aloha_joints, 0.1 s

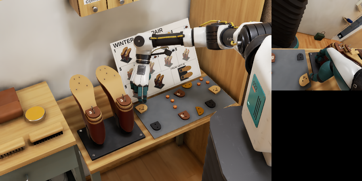R joints -2 59 75 98 -81 -93, 315 -502 884, 0 1 -100, 27 96 1, 57, tips 15 11 125, 24 83 126, 6 83 125, -10 40 66, -21 39 59. Torso joints 459. Base. Camera 368 581 1912, -1 -73 -68, -100 6 -4
[-0.034, 1.036, 1.317, 1.714, -1.412, -1.623, 0.60, 0.015, 0.011, 0.125, 0.024, 0.083, 0.126, 0.006, 0.083, 0.125, -0.010, 0.040, 0.066, -0.021, 0.039, 0.059, 0.459, 0.000, 0.000, 0.000]

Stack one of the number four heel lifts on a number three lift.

[-0.082, 0.988, 1.197, 1.718, -1.132, -1.464, 0.60, 0.015, 0.011, 0.125, 0.024, 0.083, 0.126, 0.006, 0.083, 0.125, -0.010, 0.040, 0.066, -0.021, 0.039, 0.058, 0.459, 0.000, 0.000, 0.000]
